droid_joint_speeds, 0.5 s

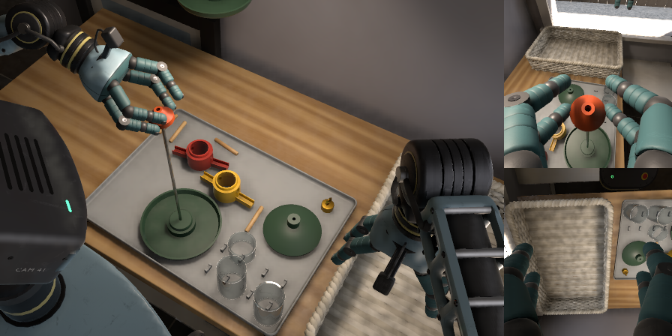R joints 7 122 18 121 -49 94 125, 338 -307 349, 0 0 -100, 0 100 0, 112, tips 19 -66 131, 19 66 131, -19 66 131, -19 -66 131. L joints 83 80 -62 130 -45 52 -125, 383 100 371, 16 -87 -47, -98 -18 0, 35, tips 19 26 131, 19 -25 131, -19 -26 131, -19 26 131. Torso joints 687. Base. Camera -5 -303 970, 50 31 -81, 54 -84 1

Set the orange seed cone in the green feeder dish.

[0.00, 0.00, 0.00, 0.00, 0.00, 0.00, 0.00, 0.00, 0.000, 0.000, 0.000, 0.000, 0.000, 0.000, 0.000, 0.000, 0.000, 0.000, 0.000, 0.000, -0.02, 0.01, -0.01, 0.01, -0.01, -0.02, -0.03, 0.68, 0.000, 0.000, 0.000, 0.000, 0.000, 0.000, 0.000, 0.000, 0.000, 0.000, 0.000, 0.000, 0.000, 0.000, 0.000, 0.000]
